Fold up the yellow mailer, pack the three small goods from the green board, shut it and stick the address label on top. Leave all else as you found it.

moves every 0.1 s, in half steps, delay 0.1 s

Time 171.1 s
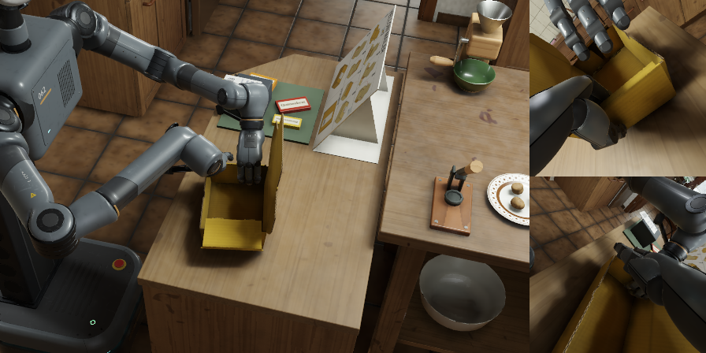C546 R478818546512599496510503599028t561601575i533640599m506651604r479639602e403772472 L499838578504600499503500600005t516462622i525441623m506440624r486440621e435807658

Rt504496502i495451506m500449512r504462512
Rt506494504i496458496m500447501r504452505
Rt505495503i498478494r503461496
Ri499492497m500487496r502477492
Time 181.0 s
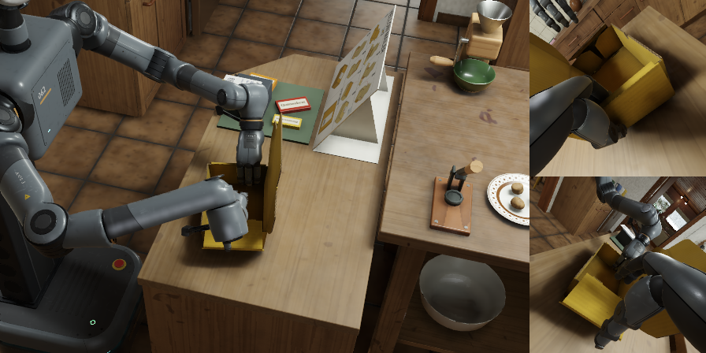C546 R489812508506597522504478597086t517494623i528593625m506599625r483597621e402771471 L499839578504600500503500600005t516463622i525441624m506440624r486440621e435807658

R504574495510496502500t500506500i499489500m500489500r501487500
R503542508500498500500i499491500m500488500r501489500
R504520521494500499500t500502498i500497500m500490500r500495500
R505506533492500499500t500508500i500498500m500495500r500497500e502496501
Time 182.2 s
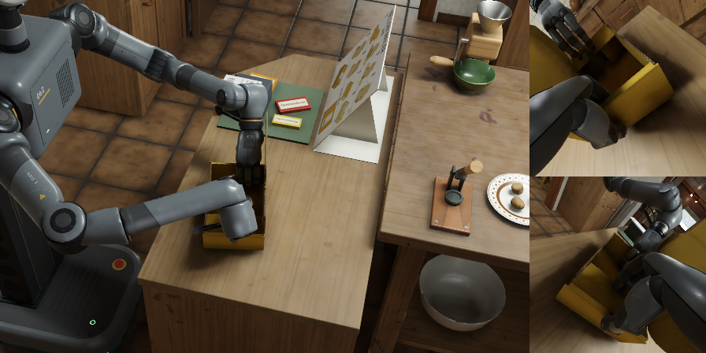C546 R492826521504599516502484599046t517514624i526575624m506577624r484581621e409777478 L499839578504600500503500600005t516463622i525441624m506440624r486440621e435807658

Ri501507501
R501500498496500498500
Ri500499500
Rm500500501
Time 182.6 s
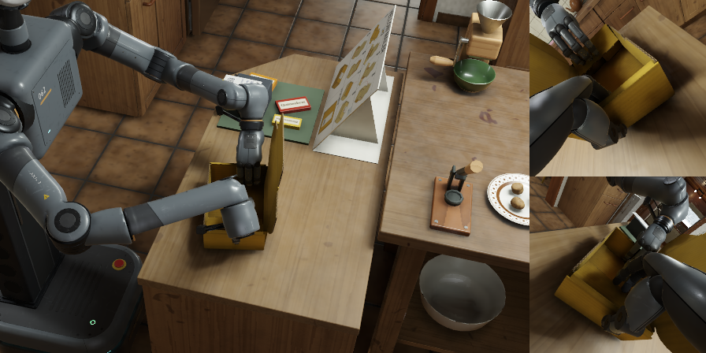C546 R494829522504599514502486599052t517513623i527583625m506580624r484581621e409778479 L499839578504600500503500600005t517462622i525441624m506440624r486440621e435807658

Rt500504500i500501499r500497500
R502504501497500501500t500508500i500500499m500499500
R504510502494500499500
R508514501491500501500i500499500
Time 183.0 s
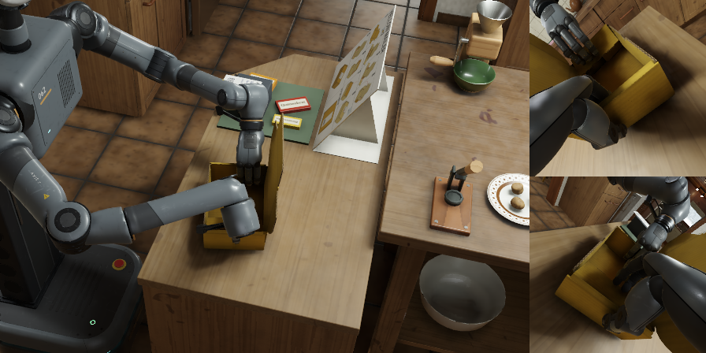C546 R494829522504599513502487599049t517517623i527582624m506582625r485578621e410778479 L499839578503600500503500600005t517462622i525441624m506440624r486440621e435807658

R511518496491502501500
R512520492491502501500t500505500i500498501m500495500r500498500
R512516492494500499500r500497500
R511514490494500499500i500498500
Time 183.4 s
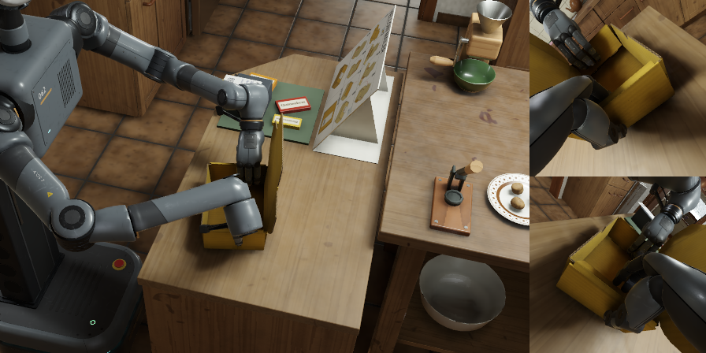C546 R495833521504600506502493600042t517522623i527581625m506579625r485577621e411778481 L499839578503600500503500600005t517462622i525441624m506440624r486440621e435807658

R510512491t500503499i500496499m500496499r500497500
R510510491496500500500t500503499m500496499r500497500
R508506492496500500500t500503500i500497500m500496500r500497500
Rt500502500
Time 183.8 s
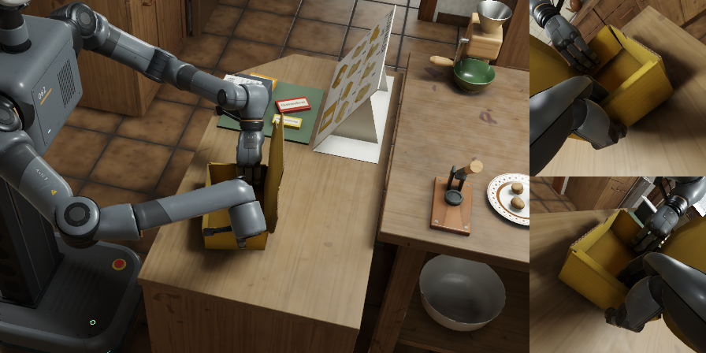C546 R497835519504600504502496600035t517525623i526578624m506576624r485574621e413778483 L499839578503600500503500600005t517462622i525441624m506440624r486440621e435807658

Rt500502500i500498500m500497500r500499500
Rt500503500i500497500m500496500 L500500500
hold
Rt500503499i500497500m500496499r500499500
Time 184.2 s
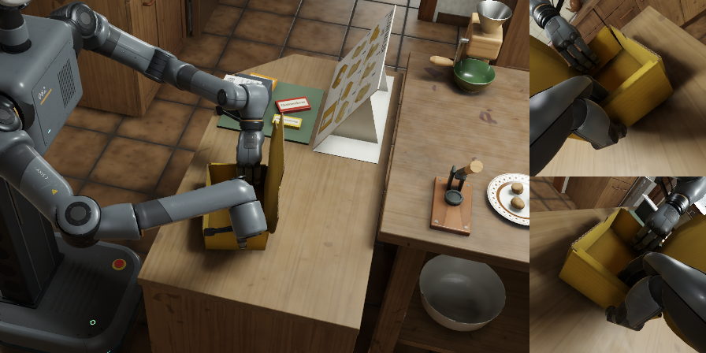C546 R498835519503600503502497600030t517528623i526575624m506574625r485573621e413778483 L499839578503600500503500600005t517462622i525441624m506440624r486440621e435807658

Rt500505499i500496500m500495499
Rt500505499i500496500m500495499r500499500 Lt500493498
Rt500505499i500496499m500495499r500499500
Rt500505499i500495499m500495499r500499500
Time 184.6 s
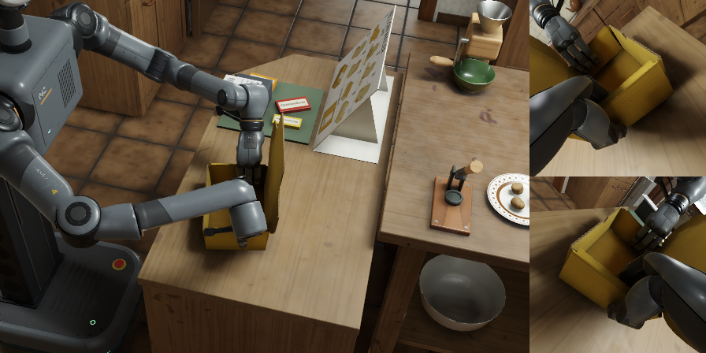C546 R498835519504600503502497600022t517532622i526572625m506571624r485572621e413778483 L499839578503600500503500600005t517462622i525441624m506440624r486440621e435807658

Rt501505499i500495499m500495499r500498500
Rt501506498i500495499m500495499
Rt501507498i500496499m500495499r500498500
Rt501508498i500496499r500498500
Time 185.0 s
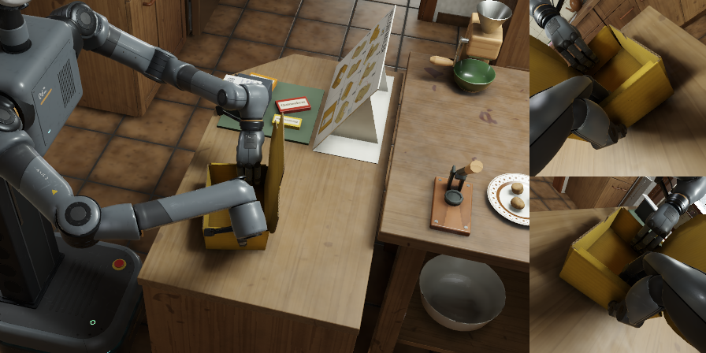C546 R498835518503600502502497600013t518537621i525567623m506567624r485570621e413778483 L499839578503600500503500600005t516462622i525441624m506440624r486440621e435807658

Rt500508498i500496499m500496499 L500502500t502487495i499509497m500504499
R502500501497500501500t500508497i500496499m500496499r500498500 L502504501t504475489i499516494m500507498r500502499
R502502501496500500500t501509497i500495499m500496499r500498500 L502506501t506465481i498521491m500510496r500504499
Rt501510497i500495499m500496499r500498500
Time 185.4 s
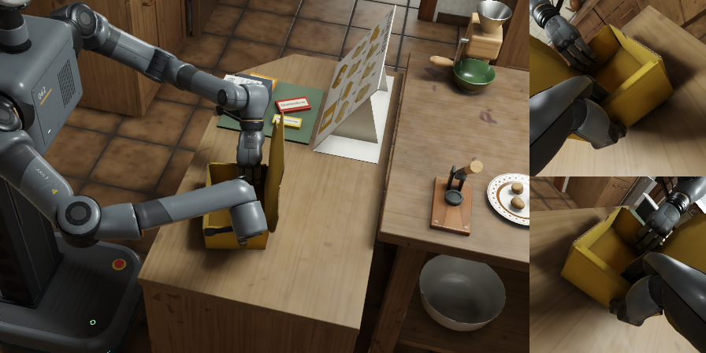C546 R498835518503600501502499600007t517540620i525564623m506564624r486567621e414778484 L499839578503600500503500600004t516462622i525442624m506441624r486441621e435807658

R501504503t501510496i500495499m500496499r500498499 Li498521490
Rt501512496i500494499m500495499r500497499 Lm500510495r500504499
R501506503t502513495
R501510503t502514494i500493498m500494498r500499500
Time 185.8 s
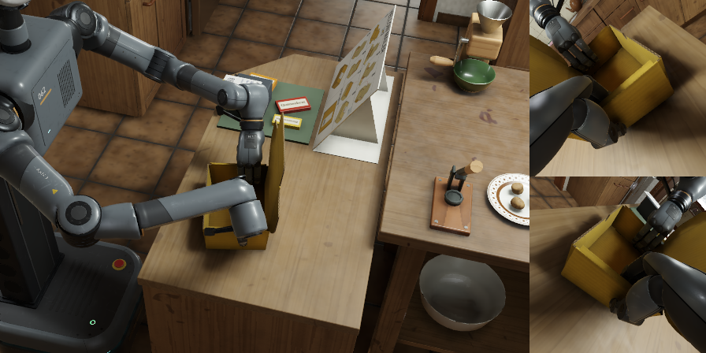C546 R498836518503600500502500600005t517541621i525562623m506562624r486564620e414778484 L499839578504600500503500600003t516461622i525442624m506441624r486441621e435807658

R501516503t502516494i499492498m500494498r500499500
R501522503
R501526503t502517493m500494498r500499500
R501530503t503518492i499491497m500493498r500499500
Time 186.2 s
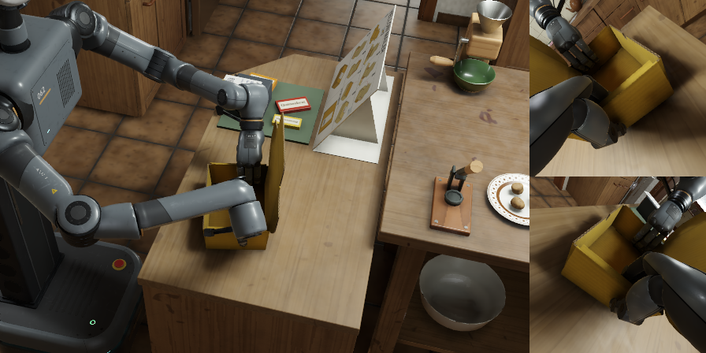C546 R498836518504600501502499600004t517541621i525561623m506562624r486563620e414778484 L499839578504600500503500600003t516461622i525442624m506441624r486441621e435807658

R501530503t503519492i499490497r500498500
Rt503520491m500493498
R501526503
Rt503522490i499489496m500493497r500498500
Rt504523489
hold
Rt504524488i499488495m500492497r500497499
Lt504477489i499514494m500507497r500503499
R501524503t503519491i499491497m500494498 Lt501494498i500503499m500502499r500501500
R501522503t502515494i499493498m500495499r500498500 Lt500501500i500499500m500499500r500499500
R501520503t502512496i500495499m500496499r500499500 Lt500501500i500499500m500499500r500498500
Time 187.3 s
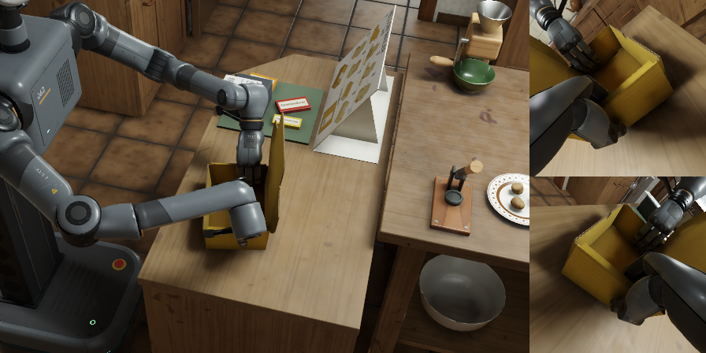C546 R498837518504600501502499600003t517541621i525561623m506561623r486561620e414779484 L499839578504600500503500600004t516462622i525441624m506441624r486441621e435807658

R501518503t502510497i500496499m500497499 Lt500501500i500498500m500498500r500498500
R501516503t502509497i500497499 Lt500502500i500498500m500498500r500497500
R501514503t501508498i500498500m500498500 Lt500509500i501493500m500493500r499492500
Ri500499500 Lt501516501i501486500m500486500r499490499
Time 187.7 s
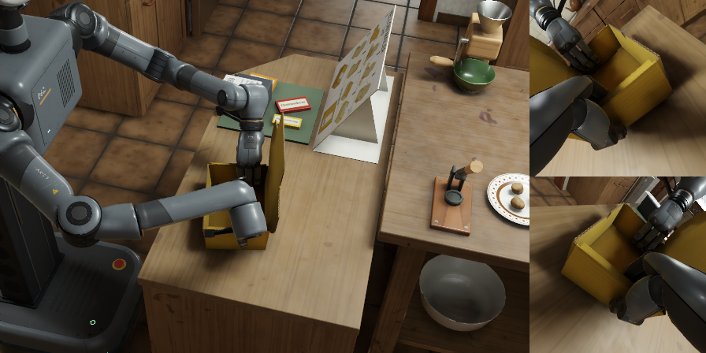C546 R498837518504600501502499600005t517540621i525561623m506561623r486561620e414779484 L499840578504600500503500600009t516464622i525438624m506438624r486439621e435807658

Rt501508498m500499500 Lt501518501i502480499m500484499r499490500
R500510500i500497499m500497499 L502498501i502482499m500487500r499489500
L502494501i501494500m500495500r499492500
L502492501i500503501m500500501r499494500
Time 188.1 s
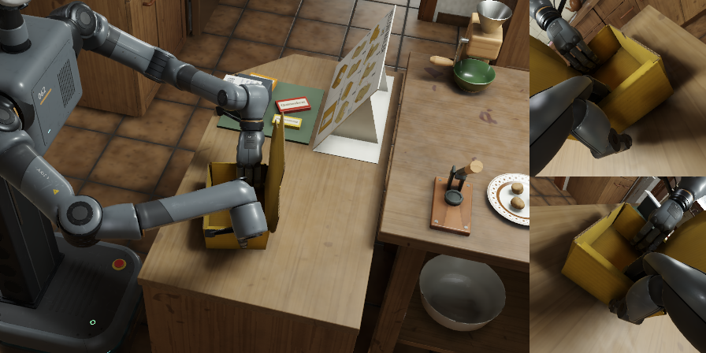C546 R498837519504600501502499600005t517540622i525561623m506561624r486561620e414779484 L499840578503600500503500600045t517482623i527418624m506422624r485426621e435807658

Ri500498499 L502492501i499506501
Ri500498500r500500501 Lr500500499
Lm500502500r500501500
Rr500499500 Li500502500m500502500
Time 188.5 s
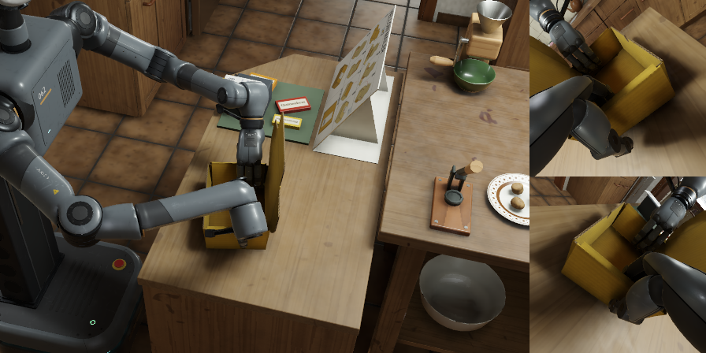C546 R498837519504600501502499600005t517540622i525561623m506561624r486562621e414779484 L499838578503600500503500600047t517484623i527420625m506421625r484420621e435807658

Li500502500r500501500
L500500500i500502500r500501500
Li500502500
hold
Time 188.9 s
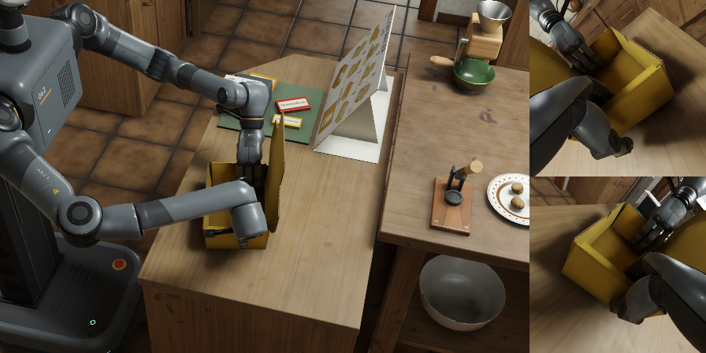C546 R498838519504600501502499600005t517540622i525562624m506561624r486562621e414779484 L499838578503600500503500600046t517484623i526422625m506422625r485422621e435807658

L502482501m500499500
L502452501
L500430500
L498420499
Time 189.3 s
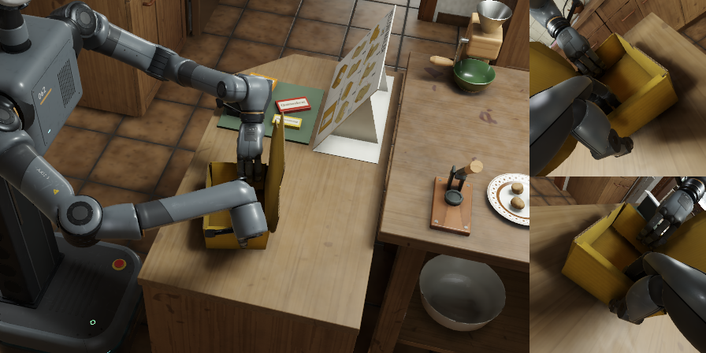C546 R498838519504600501502499600005t517540622i525562624m506561624r486562621e414779484 L499831578504600500503500600046t517484623i526422625m506422625r485422621e437805658

L484424482501500498500
L461434455502498494500i500499500
L442462432503496493500i500499500
L434492420502496494500
